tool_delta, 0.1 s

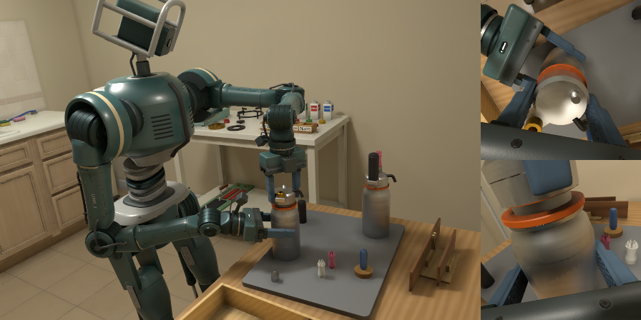R 81 528 977, 98 16 6, 6 0 -100, 75. L 75 437 976, -2 100 0, 92 2 38, 61. Base. Camera 631, -3 32 95, 100 9 0

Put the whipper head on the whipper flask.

R501500499500500500490 L499500501500499543490 B500500500
